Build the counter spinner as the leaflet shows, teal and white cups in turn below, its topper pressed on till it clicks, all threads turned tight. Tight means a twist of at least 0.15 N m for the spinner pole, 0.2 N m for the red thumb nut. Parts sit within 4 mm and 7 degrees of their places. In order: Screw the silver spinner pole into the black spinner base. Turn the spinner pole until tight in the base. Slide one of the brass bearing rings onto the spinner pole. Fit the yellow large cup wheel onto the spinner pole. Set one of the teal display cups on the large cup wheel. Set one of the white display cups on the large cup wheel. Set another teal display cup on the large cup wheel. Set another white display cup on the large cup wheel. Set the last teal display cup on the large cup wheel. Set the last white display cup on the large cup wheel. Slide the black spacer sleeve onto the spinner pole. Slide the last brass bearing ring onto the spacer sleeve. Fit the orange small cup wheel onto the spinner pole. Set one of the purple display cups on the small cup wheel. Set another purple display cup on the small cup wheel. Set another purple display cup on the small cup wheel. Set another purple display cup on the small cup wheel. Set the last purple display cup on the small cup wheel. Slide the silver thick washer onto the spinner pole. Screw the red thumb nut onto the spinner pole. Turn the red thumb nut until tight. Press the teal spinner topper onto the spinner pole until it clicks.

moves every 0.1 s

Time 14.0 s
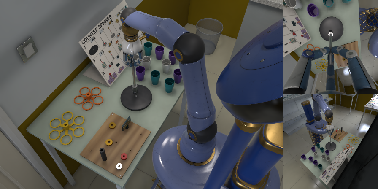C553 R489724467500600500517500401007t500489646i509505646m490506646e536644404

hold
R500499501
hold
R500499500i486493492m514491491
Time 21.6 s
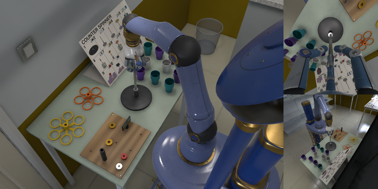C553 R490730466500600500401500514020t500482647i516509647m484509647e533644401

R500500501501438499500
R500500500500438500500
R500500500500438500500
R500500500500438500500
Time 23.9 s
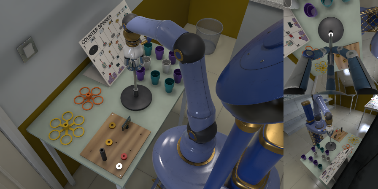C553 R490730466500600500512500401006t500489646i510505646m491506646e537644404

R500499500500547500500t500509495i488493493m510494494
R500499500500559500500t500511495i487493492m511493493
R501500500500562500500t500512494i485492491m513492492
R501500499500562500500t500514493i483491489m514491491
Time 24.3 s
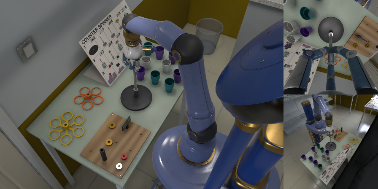C553 R490730466500600500434500425007t500489647i510505647m491506646e535644403

R500499499500562500500e493500495
R500499499500562501500m514490491
R500500499500562501500t500513493
R501500499499562501500
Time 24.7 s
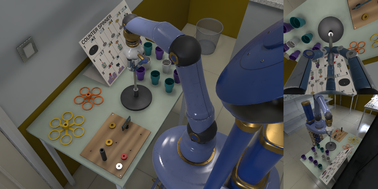C553 R490730466500600501400500505007t500489646i510505646m491506646e533644401

R500500499499561500500
R500499499499561500500
R500499499500562500500
R500500499500562500500
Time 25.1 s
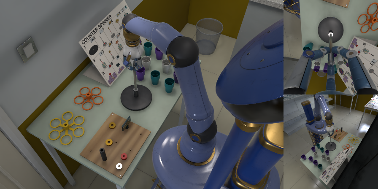C553 R490730466500600500441500581007t500489646i510506646m491506646e531644400

R500500499500562500500
R500499499500562501500
R500499499500562501500
R500500499500562500500
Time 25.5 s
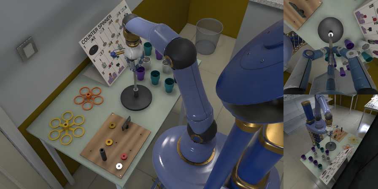C553 R490730466500600500526500597007t500489646i510506647m491506646e530645399

R500500500500562500500
R500499500500562501500
R500500499500562501500e491502494
R500500499500562500500
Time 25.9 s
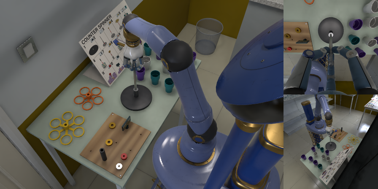C553 R490731466500600500592500540006t500489646i510506647m491506646e527645397

R500499499500561500500
R500500500500562500500
R500500500500558500500m513489490
R500499500500537500500
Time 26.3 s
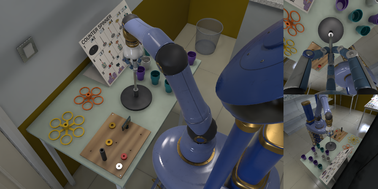C553 R490731466500600500591500458006t500489646i510505647m491506646e523646395

R500499500500514500500
Rt500511495i485492491m510490493
R500499500500500500500t500509496i487493493m508492495
hold
Rm508492494
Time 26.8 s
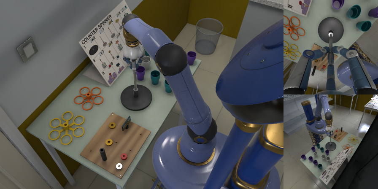C553 R490730466500600500589500454007t500488647i510505647m491506646e522647395

Rt500505498i493496497m504496497
Rt500501500i500500499m501500500
R500499500500487500500t500499500i501500500m499500500
R500500500500463500500t500498500i501501500m499501500
R500500500500445500500t500498499i501501499m498501499
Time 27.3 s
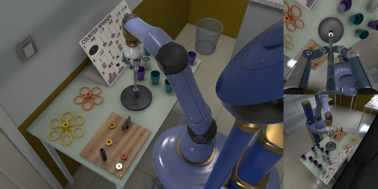C553 R490730466500600500599500486011t500486647i512507647m489507647e523646395

R500500500500439500500t500497499i502501499m498501499
R500500500500438500500t500496500i504502500m496502500
R501500500500438500500i503502500
R500500500500439500500t500498500
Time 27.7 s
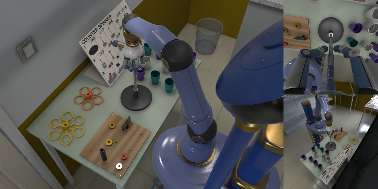C553 R490730466500600500573500569019t500483647i515509647m486508646e527645398

R500500500500439500500
R500500500500438500500
R500499500500438500500
R500499500500438500500
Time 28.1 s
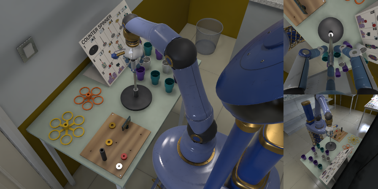C553 R490730466500600500492500600020t500482647i516509647m485509646e530645399

R500500500501438500500
R500500500501438500500
R500500500500438499500
R500500500500438499500
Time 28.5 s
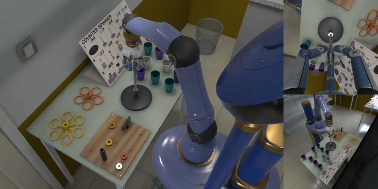C553 R490730466500600500417500556020t500482647i516509647m485509646e532644401

R500500500500439500500
R500499500500438500500
R500500500500438499500
R500500500500439499500
